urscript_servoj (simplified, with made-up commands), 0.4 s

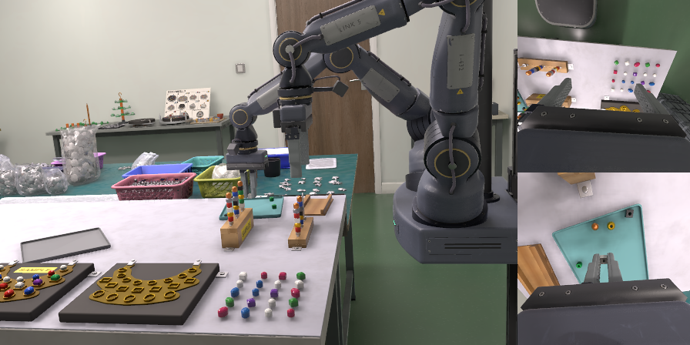R joints -36 61 -43 72 20 61 95, 575 -96 914, 0 0 -100, 100 -9 0, 12. L joints -6 0 -14 105 -21 73 -2, 363 330 1079, 0 0 -100, 0 100 0, 110. Torso joints 525. Base. Camera 208 1390 1297, 22 -95 -21, -98 -20 -8
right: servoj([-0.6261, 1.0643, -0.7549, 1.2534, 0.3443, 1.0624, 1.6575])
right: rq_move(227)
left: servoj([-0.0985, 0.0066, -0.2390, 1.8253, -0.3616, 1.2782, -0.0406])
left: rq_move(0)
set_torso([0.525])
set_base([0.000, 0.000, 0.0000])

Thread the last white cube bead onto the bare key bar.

right: servoj([-0.8766, 0.9450, -0.7716, 1.4690, 0.3079, 1.0405, 1.7446])
right: rq_move(254)
left: servoj([-0.0983, 0.0076, -0.2391, 1.8244, -0.3613, 1.2778, -0.0408])
set_base([0.000, 0.000, -0.0001])
